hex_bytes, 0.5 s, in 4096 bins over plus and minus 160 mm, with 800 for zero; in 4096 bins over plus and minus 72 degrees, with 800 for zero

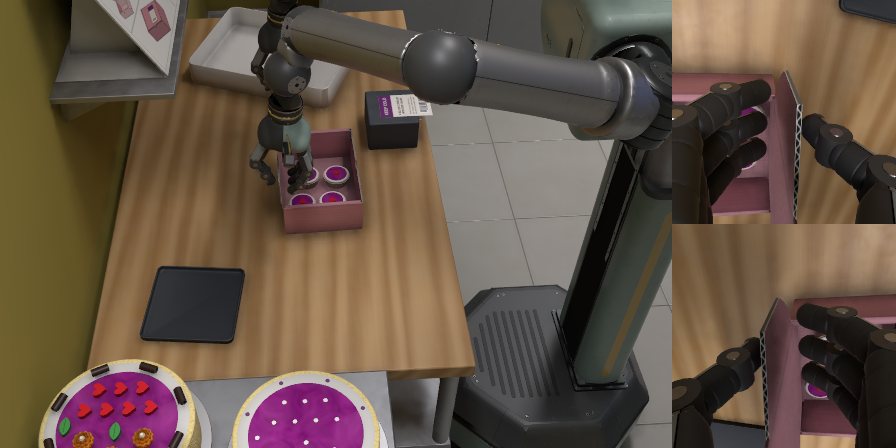R -134 988 1337, -12 99 -2, 99 12 7, 20, tips 0 -20 145, 23 17 147, 0 18 147, -23 19 146. L -115 992 1057, -10 99 0, -99 -10 -7, 22, tips 0 20 145, 23 -18 147, 0 -19 146, -23 -19 146. Base. Camera 1992, -1 73 69, 100 2 0

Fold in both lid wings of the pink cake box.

7F786A7FB80F7FC872ED48008038018007A18018007A18018007B58007EE7977FE7FB7F6793F378007A480080085F80180084B800800852800800800800
